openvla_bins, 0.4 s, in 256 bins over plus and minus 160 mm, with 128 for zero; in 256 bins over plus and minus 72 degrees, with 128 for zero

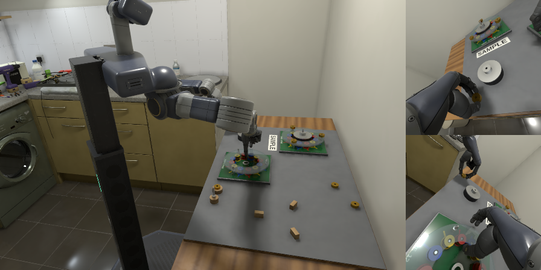R 198 60 1260, 6 87 49, 31 -49 82, 54, tips 15 12 125, 24 82 126, 6 81 125, -10 40 64, -22 39 58. L 148 -56 1500, 6 89 45, -100 9 -4, 17, tips 15 -31 124, 24 -64 125, 6 -62 125, -10 -40 63, -21 -39 57. Base. Camera 707, -6 -89 -45

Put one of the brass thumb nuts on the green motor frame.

167 117 87 128 136 131 145 128 128 128 128 128 128 128 128 128 128 128 129 128 128 128 130 137 46 128 128 128 7 128 127 128 128 128 128 128 128 128 128 128 126 128 128 127 128 128 128
